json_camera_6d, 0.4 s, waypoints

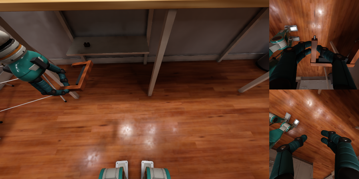R 328 -131 164, 0 53 85, 76 -55 34, 38, tips 0 -28 145, 12 27 147, -12 27 147. L -267 -8 364, 21 52 83, 3 -85 52, 9, tips 0 14 145, 12 -13 146, -12 -13 146. Base. Head 0 57. Camera 990, 0 -54 -84
{"right": {"position": [0.328, -0.131, 0.164], "rotation": [-0.646, -0.645, 0.409, 0.764, -0.548, 0.341], "gripper": 0.038, "thumb": [0.000, -0.028, 0.145], "index": [0.012, 0.027, 0.147], "middle": [-0.012, 0.027, 0.147]}, "left": {"position": [-0.267, -0.008, 0.364], "rotation": [-0.976, 0.083, 0.200, 0.035, -0.851, 0.523], "gripper": 0.009, "thumb": [0.000, 0.014, 0.145], "index": [0.012, -0.013, 0.146], "middle": [-0.012, -0.013, 0.146]}, "base": [0.000, 0.000, 0.000], "head": [-0.001, 1.001]}

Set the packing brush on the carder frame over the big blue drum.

{"right": {"position": [0.328, -0.136, 0.155], "rotation": [-0.646, -0.641, 0.415, 0.763, -0.541, 0.353], "gripper": 0.038, "thumb": [0.000, -0.028, 0.145], "index": [0.012, 0.026, 0.146], "middle": [-0.012, 0.027, 0.147]}, "left": {"position": [-0.267, -0.010, 0.353], "rotation": [-0.976, 0.085, 0.200, 0.034, -0.848, 0.529], "gripper": 0.000, "thumb": [0.000, -0.016, 0.128], "index": [0.012, 0.013, 0.134], "middle": [-0.012, 0.012, 0.133]}, "base": [0.000, 0.000, 0.000], "head": [-0.002, 1.001]}
